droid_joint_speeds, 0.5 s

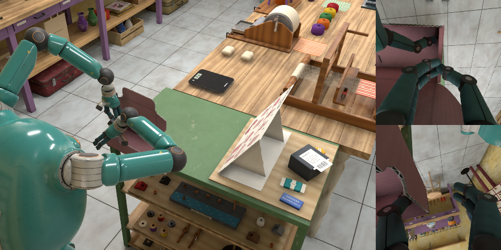R joints 77 44 -62 110 -89 62 79, 380 50 890, -16 58 -80, -98 1 20, 79, tips 0 -58 147, 12 38 146, -12 37 147. L joints 138 42 -128 99 -51 47 146, 479 72 940, 3 -5 -100, 3 100 -5, 0, tips 0 4 144, 12 -4 146, -12 -4 146. Torso joints 453. Base. Camera -493 -967 2057, 65 42 -63, 56 -83 2

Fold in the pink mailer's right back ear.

[0.00, 0.00, 0.00, -0.01, 0.00, 0.00, -0.01, 0.37, 0.000, 0.000, 0.000, 0.000, 0.000, 0.000, 0.000, 0.000, 0.000, -0.06, -0.05, -0.02, -0.02, -0.04, -0.07, 0.03, 1.00, 0.000, -0.005, -0.003, 0.000, 0.003, -0.003, 0.000, 0.005, -0.003, -0.001, 0.000, 0.000, 0.000]
